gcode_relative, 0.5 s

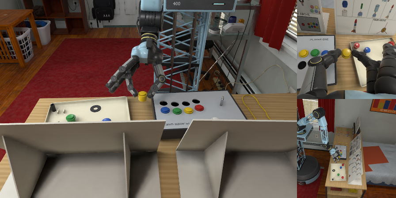R 702 -194 118, 76 -8 -65, -3 -100 8, 29, tips 0 -27 176, 30 111 168, 0 25 178, -30 111 168. Camera 1319 -152 537, -81 -3 -59, -4 100 0

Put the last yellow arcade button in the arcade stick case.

G91 G1 X-33.1 Y67.0 Z-22.1 A0.1 B-0.1 C-8.1 S14.0
